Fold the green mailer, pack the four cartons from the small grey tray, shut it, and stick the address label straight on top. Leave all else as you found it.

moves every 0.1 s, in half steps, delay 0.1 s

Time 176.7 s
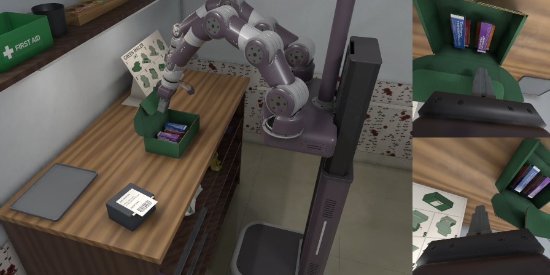C535 R456683623474596487530495405000e526594605 L454687560468594512467501406000e512586523

L507488397506514485500
L487492400507524488500
L470494407506532492500
L462494414505538496500
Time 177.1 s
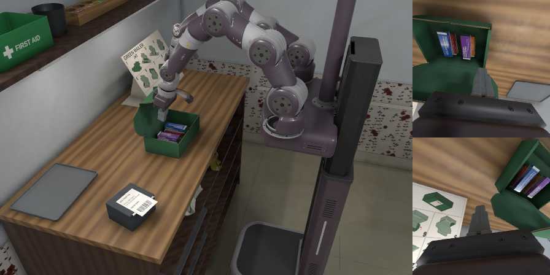C535 R456683623474596487530495405000e526594605 L454685540479596519456508411000e510579510

L453496423502540496500
L444498434501540498500
L429498458497538501500
L416498483495536504500
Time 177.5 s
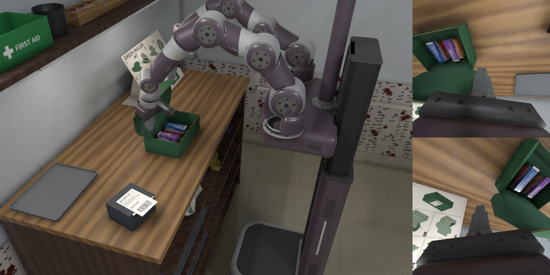C535 R456683623474596487530495405000e526594605 L443685525488596526433512427000e503583499

L408498512495532509500
L412498530496526512500
L445498527499516511500
hold
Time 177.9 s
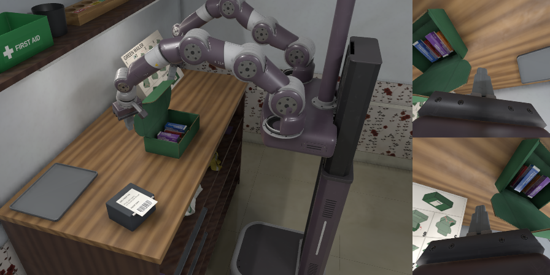C535 R456683623474596487530495405000e526594605 L424685528489596526418506443000e492596499

hold
hold
hold
hold
